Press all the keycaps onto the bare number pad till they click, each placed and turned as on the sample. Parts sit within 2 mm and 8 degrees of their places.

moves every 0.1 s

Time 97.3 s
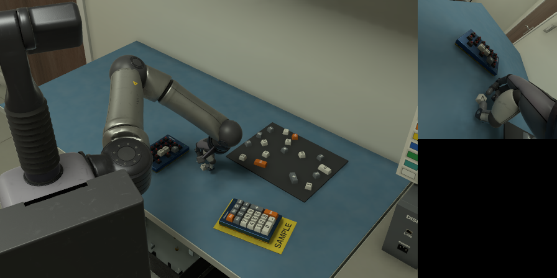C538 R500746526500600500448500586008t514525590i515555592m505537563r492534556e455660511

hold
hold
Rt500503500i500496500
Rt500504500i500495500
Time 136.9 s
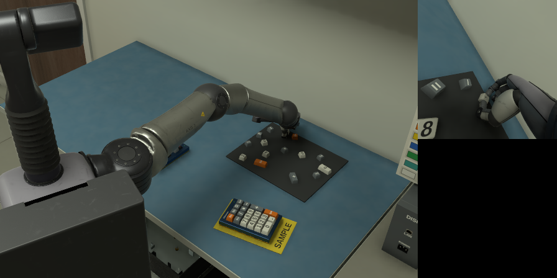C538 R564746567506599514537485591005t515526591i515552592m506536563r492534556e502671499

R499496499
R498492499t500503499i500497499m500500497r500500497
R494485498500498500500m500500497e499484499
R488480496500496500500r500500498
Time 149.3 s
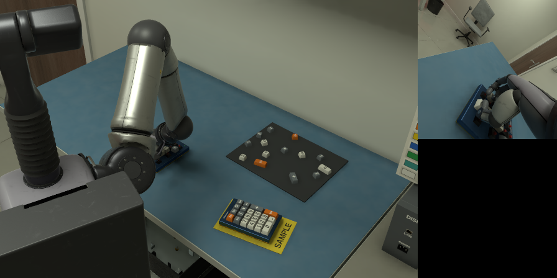C538 R460740530490599509426486566007t514527589i515555592m506537562r492534555e470630496

R510486502500499500500t502493508
R523485502499498499500t501493506
R541487502499497498500t500496502
R555492503498496498500t499502497
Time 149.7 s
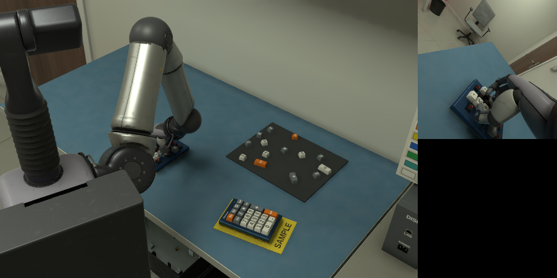C538 R467736532491599508425488565014t516520595i515555592m506537562r492534555e471628494

R565496504498496497500t499504495
R570499505497495497500t499504496
R571499505497495497500
R571500504497495496500
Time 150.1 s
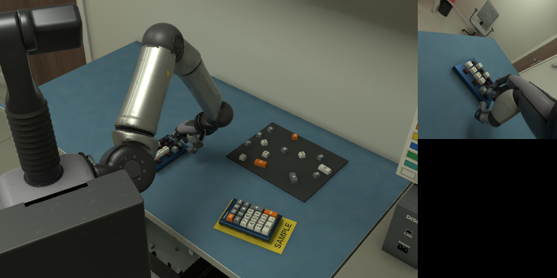C538 R489736534493600505421491561010t514524591i515555592m506537562r492534555e477632496

R571499504497495496500e529525507
R571500504497495496500
R572502504498495496500
R570505504498495496500
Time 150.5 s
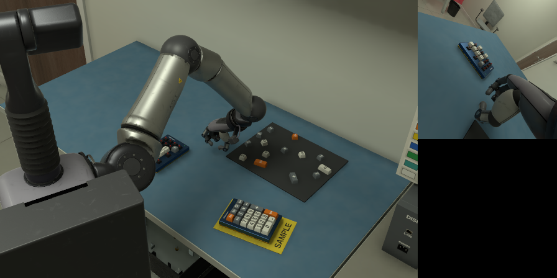C538 R511736536497600502418496557009t514524591i515555592m506537562r492534555e486640498

R562509503498496496500
R550511503498497497500
R535511501499498498500
R522509501
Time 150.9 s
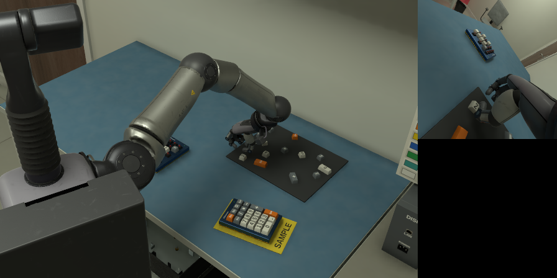C538 R527740537499600500416500553009t514524591i515555592m506537562r492534555e496651499

R512507500
hold
R501502500
hold
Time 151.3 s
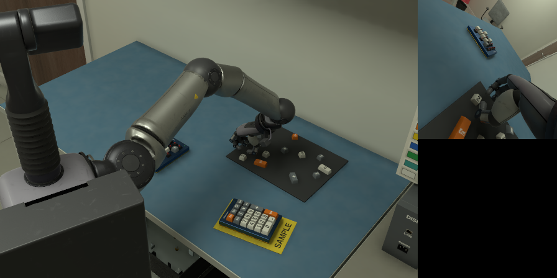C538 R529741537500600500415500553009t514524591i515555592m506537562r492534555e498654499

hold
hold
R498505497
R496510495500499499500
R496513494
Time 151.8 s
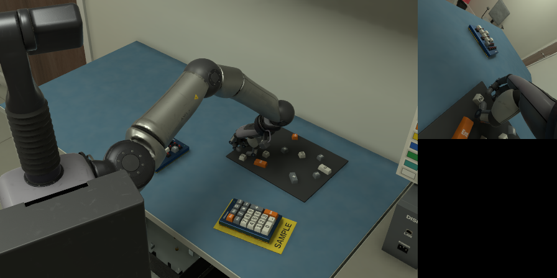C538 R529743536500600500415500553009t514524591i515555592m506537562r492534555e498655499

R497512496
R498508498500500500500
hold
hold
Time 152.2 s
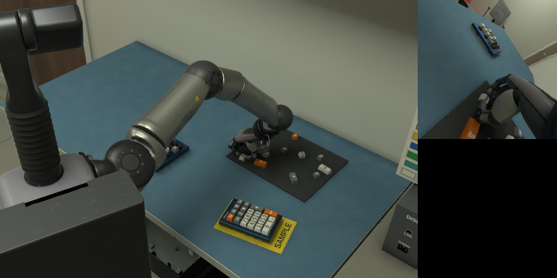C538 R528746536500600500415500553009t514524591i515555592m506537562r492534555e498656499

Rt500503500i500495500
hold
Rt500503500i500494500
Rt500500499i500498499
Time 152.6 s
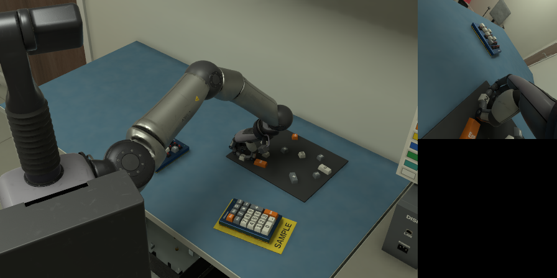C538 R528746536500600500415500553006t514526591i515551593m506537562r492534555e498656499

Rt500501498i500497498m500500499r500500499
Rm500500497r500500498
Rt501502499i501497499
R499495499m500500497r500500498e502496497
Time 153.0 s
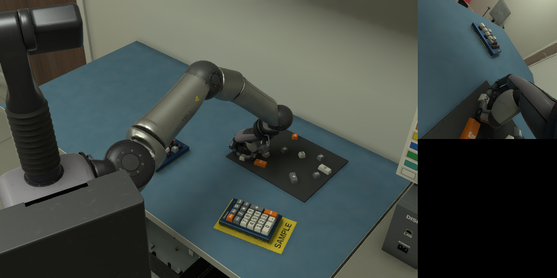C538 R528746536500600500415500553006t515525590i515550592m506537559r492534553e499656499

R499491499
R498485499500502500500t500502499r500501498
R495481499500504500500
R488478500500508500500
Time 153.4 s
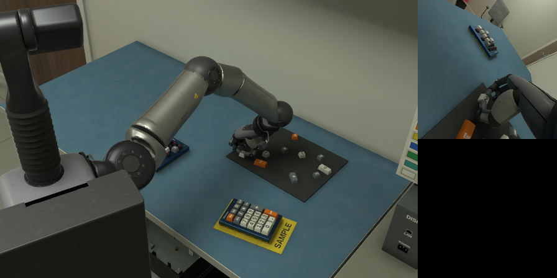C538 R527742536500600500416500555006t515525590i516550592m506537558r492534551e498653498

R482478500500512500500
R475480500500518500500
R470484499500522500500
R467489499500524500500
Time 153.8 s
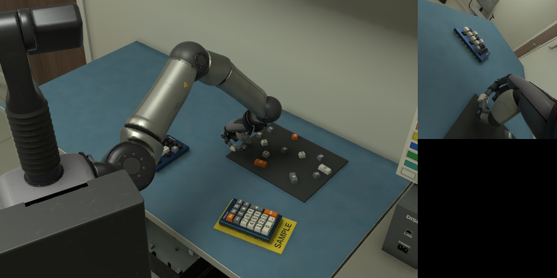C538 R520736536500600500428500570006t515525590i516550592m506537558r492535551e491644498

R466494499500525500500
R466497499500525500500
R466499499500525500500e477476493
R466499499500525500500
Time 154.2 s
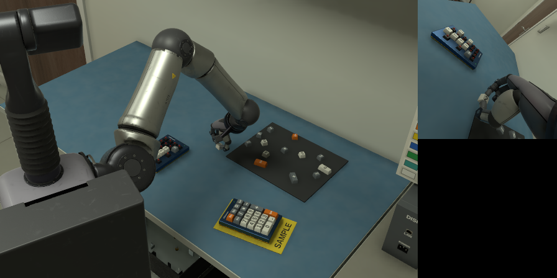C538 R510735536500600500449500586006t515525590i516550592m506537558r492535551e482636497

R465499499500525500500
R465499499500525500500
R465499499500525500500
R466499498499525500500
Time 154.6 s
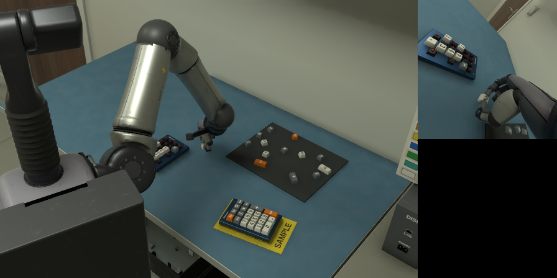C538 R499735536500600501475499597005t515525590i516550592m506537558r492535551e475629495

R466499498499526500500
R466499498499526500500
R466500498500526500500
R466500499500525500500
